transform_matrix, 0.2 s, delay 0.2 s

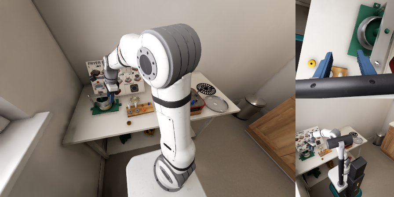R 478 256 166, -4 28 -96, 95 30 5, 48. Base. Head -14 46. Camera 2 131 608, 68 -17 -72, -24 -97 0
matrix: -0.302 0.952 -0.041 0.478 0.911 0.301 0.283 0.256 0.282 0.048 -0.958 0.166; gripper: 0.048
base: 0.000 0.000 0.000
head: -0.243 0.802

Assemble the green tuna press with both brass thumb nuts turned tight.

matrix: -0.553 0.832 -0.042 0.407 0.822 0.553 0.136 0.202 0.136 0.041 -0.990 0.113
